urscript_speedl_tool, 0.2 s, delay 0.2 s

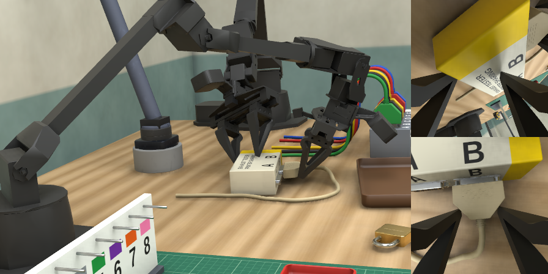R 156 289 1082, -41 91 8, 23 2 97, 45. L 53 262 1117, -5 79 -61, 68 -42 -60, 51. Camera 1160, -1 20 98, 100 7 0

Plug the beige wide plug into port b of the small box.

speedl(in_tool([0.002, -0.002, 0.000, -0.02, 0.01, 0.02]), a=5) # right
rq_move(84) # right
speedl(in_tool([0.000, -0.002, 0.001, 0.00, 0.00, 0.00]), a=5) # left
rq_move(58) # left
